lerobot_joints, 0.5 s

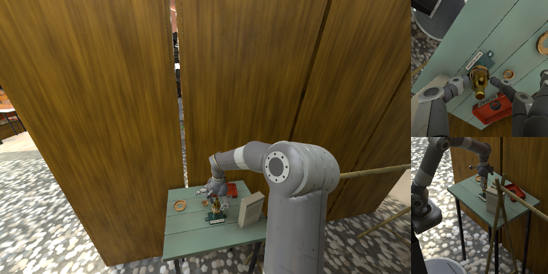R joints 31 23 37 110 -33 62 -43, 554 -1 121, 0 0 -100, 77 64 0, 46, tips 0 -35 176, 30 124 157, 0 34 178, -30 125 157. Torso joints 753. Base. Camera 31 143 777, 90 -14 -42, -15 -99 0
{"j1.pos": 31.1, "j2.pos": 22.7, "j3.pos": 36.9, "j4.pos": 109.8, "j5.pos": -33.4, "j6.pos": 61.9, "j7.pos": -43.0, "grip.pos": 30, "thumb_x.pos": 0.0, "thumb_y.pos": -35.3, "thumb_z.pos": 175.6, "index_x.pos": 30.3, "index_y.pos": 124.2, "index_z.pos": 156.9, "middle_x.pos": 0.0, "middle_y.pos": 33.7, "middle_z.pos": 177.9, "ring_x.pos": -30.3, "ring_y.pos": 124.7, "ring_z.pos": 156.8, "t1.pos": 752.7, "forward.pos": 0.0, "left.pos": 0.0, "turn_left.pos": 0.0}

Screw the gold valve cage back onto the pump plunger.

{"j1.pos": 31.0, "j2.pos": 22.8, "j3.pos": 36.7, "j4.pos": 109.9, "j5.pos": -33.4, "j6.pos": 61.6, "j7.pos": -42.5, "grip.pos": 30, "thumb_x.pos": 0.0, "thumb_y.pos": -35.8, "thumb_z.pos": 175.8, "index_x.pos": 30.3, "index_y.pos": 124.0, "index_z.pos": 156.9, "middle_x.pos": 0.0, "middle_y.pos": 33.8, "middle_z.pos": 177.9, "ring_x.pos": -30.3, "ring_y.pos": 124.5, "ring_z.pos": 157.1, "t1.pos": 752.7, "forward.pos": 0.0, "left.pos": 0.0, "turn_left.pos": 0.0}
